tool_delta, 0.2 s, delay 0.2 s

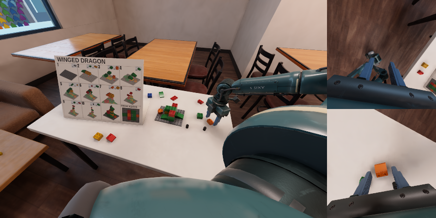R 267 475 415, 0 100 0, 35 0 -94, 53. L -431 259 -10, 0 100 0, 10 0 100, 40. Base. Head -30 44. Camera 505, 0 69 72, 100 0 0

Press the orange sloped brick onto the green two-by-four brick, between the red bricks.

R500500512500500500500 L500500500 B500500500 E500500
